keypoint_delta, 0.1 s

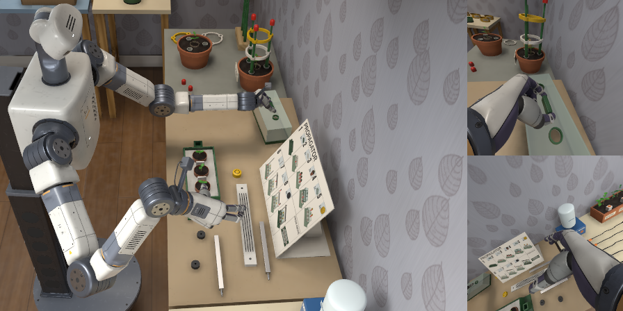R 40 1051 885, 31 57 76, 85 19 -49, 96, tips 15 -12 123, 24 105 124, 6 106 125, -10 40 66, -21 39 60. L 253 1413 1712, 69 71 16, 22 1 -98, 25, tips 15 -18 124, 14 -71 125, 7 -44 63, -10 -42 57, -22 -41 51. Camera 2295, 5 71 70, 100 -7 0

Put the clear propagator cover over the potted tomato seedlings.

R500500500t500500500i500500500m499500500r500500500l500500500 L497481497497500514504500485t501479496i503520495m500500500r499499499l500500500
